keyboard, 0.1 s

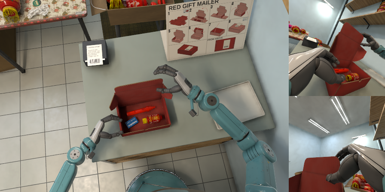R 57 904 353, -94 33 12, -16 -70 70, 62, tips 16 8 124, 21 84 125, 4 85 125. L -111 1058 193, 93 32 16, 12 14 -98, 38, tips 15 -20 125, 21 -73 126, 4 -73 125. Base. Camera 1952, 0 95 30, 100 0 0

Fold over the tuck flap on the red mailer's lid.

R> a4 f10 s1 i1 x1 L> f8 w2
